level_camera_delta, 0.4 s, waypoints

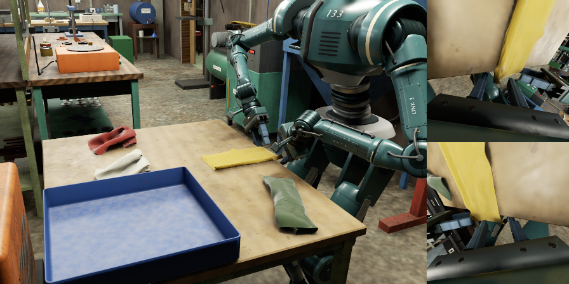R 183 507 1255, 27 74 -61, -29 67 68, 44. L 227 502 1155, -21 74 64, -35 -67 66, 42. Base. Camera 518, 1 37 93, 100 -2 0

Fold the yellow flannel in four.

R503501492 L497505508501500500500 B500500500
